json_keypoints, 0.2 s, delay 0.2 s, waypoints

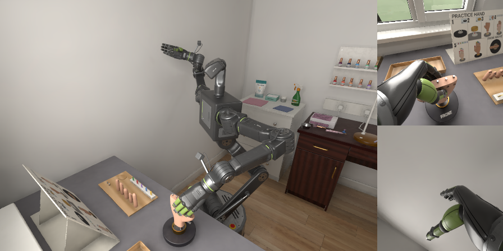R 273 -278 673, 88 39 27, 37 -92 14, 96, tips 15 -12 123, 21 106 124, 4 106 125, -13 107 122, -28 104 102. L 399 547 162, 35 -46 -82, -82 -57 -3, 20, tips 15 -29 124, 20 -64 126, 4 -64 125, -12 -63 121, -28 -60 109. Base. Camera 535 1161 789, -25 -87 -42, -96 27 1
{"right": {"points": [167.1, -325.0, 640.5, 251.4, -224.7, 664.9, 294.1, -331.4, 680.6], "thumb": [15.0, -12.0, 123.1], "index": [21.1, 105.7, 124.2], "middle": [3.9, 106.3, 125.3], "ring": [-12.5, 106.7, 121.6], "little": [-28.1, 104.4, 102.2]}, "left": {"points": [357.3, 601.7, 260.7, 382.3, 535.4, 161.8, 415.3, 558.5, 162.8], "thumb": [15.0, -28.5, 124.3], "index": [19.9, -63.6, 125.7], "middle": [3.8, -64.1, 125.0], "ring": [-12.1, -63.5, 121.2], "little": [-27.8, -59.6, 109.2]}, "base": [0.0, 0.0, 0.000]}

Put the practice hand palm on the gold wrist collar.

{"right": {"points": [166.9, -324.3, 640.7, 252.1, -224.8, 665.3, 294.0, -331.9, 680.0]}, "left": {"points": [356.9, 601.8, 250.5, 388.0, 539.3, 151.9, 409.7, 554.6, 152.7], "thumb": [17.1, -62.5, 110.3], "index": [19.9, -43.0, 118.2], "middle": [4.4, -54.0, 121.0], "ring": [-12.2, -59.7, 120.3], "little": [-27.7, -59.5, 109.2]}, "base": [-0.2, -0.5, 0.000]}
